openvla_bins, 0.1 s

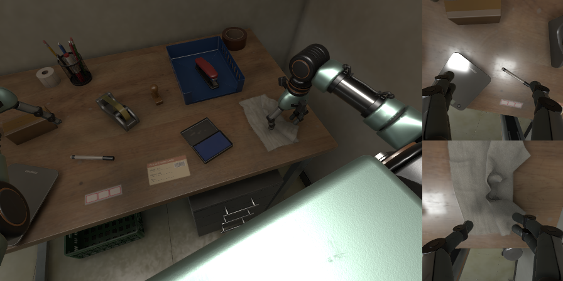R 237 -60 739, 0 55 84, 93 -30 19, 68, tips 0 -43 146, 12 42 147, -12 42 147. L -494 -27 598, 0 55 84, 88 -39 26, 126, tips 0 75 145, 12 -74 147, -12 -74 147. Camera 647, 0 -55 -84

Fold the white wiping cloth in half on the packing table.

128 128 128 128 128 128 138 128 128 128 128 128 128 128 128 128 128 128 128 128 128 128 255 128 128 128 128 128 128 128 128 128
